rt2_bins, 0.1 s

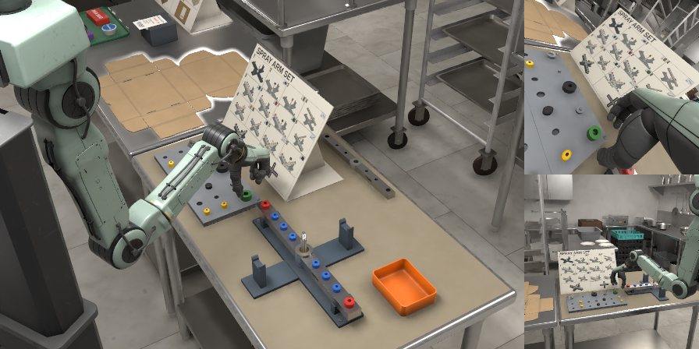R 579 -58 81, 1 0 -100, 100 -6 1, 54, tips 19 18 149, 31 94 150, 8 87 150, -13 48 80. Base. Camera -636 -864 1265, 66 42 -62, 50 -86 -4

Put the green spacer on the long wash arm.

0 128 129 127 128 129 128 168 128 130 128 128 125 128 128 126 128 128 128 128 128 128 128
